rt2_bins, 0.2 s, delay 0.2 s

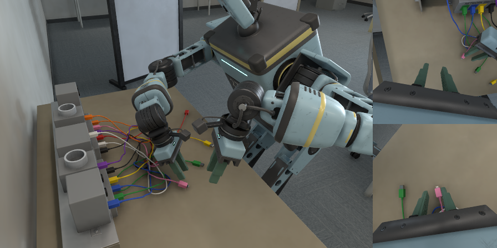R 450 180 60, -35 27 -89, 61 80 0, 32. L 443 359 199, 27 -11 -96, -34 -94 1, 32. Base. Camera 720 829 680, -34 -78 -53, -91 40 0

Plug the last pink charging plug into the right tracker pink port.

0 131 129 116 121 118 131 181 128 128 128 128 128 128 181 128 128 128
